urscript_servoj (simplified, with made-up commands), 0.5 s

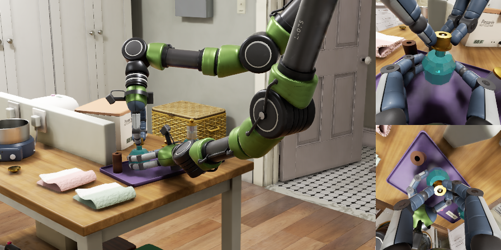R joints -8 35 60 35 -102 81, 645 -92 93, 3 -7 -100, 38 -92 7, 14, tips 0 -15 145, 12 15 146, -12 17 146. L joints -30 12 53 121 -24 -29, 642 -94 33, 96 -16 -24, -17 -99 0, 55, tips 0 37 145, 12 -35 147, -12 -35 147. Torso joints 573. Base. Camera -58 1262 532, 37 -89 -26, -93 -37 -1
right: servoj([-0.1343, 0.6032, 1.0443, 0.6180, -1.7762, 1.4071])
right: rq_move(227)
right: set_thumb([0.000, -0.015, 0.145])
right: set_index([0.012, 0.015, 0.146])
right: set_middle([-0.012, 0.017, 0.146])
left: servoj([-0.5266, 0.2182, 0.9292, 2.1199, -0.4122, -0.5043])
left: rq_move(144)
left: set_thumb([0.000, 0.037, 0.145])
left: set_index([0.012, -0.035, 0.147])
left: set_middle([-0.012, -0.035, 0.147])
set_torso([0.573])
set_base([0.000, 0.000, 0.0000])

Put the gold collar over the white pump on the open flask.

right: servoj([-0.1355, 0.6037, 1.0060, 0.6137, -1.7443, 1.3860])
right: rq_move(254)
right: set_thumb([0.000, -0.002, 0.139])
right: set_index([0.012, 0.006, 0.143])
right: set_middle([-0.012, 0.004, 0.141])
left: rq_move(174)
left: set_thumb([0.000, 0.019, 0.141])
left: set_index([0.012, -0.020, 0.144])
left: set_middle([-0.012, -0.021, 0.144])
set_base([0.000, 0.000, -0.0002])
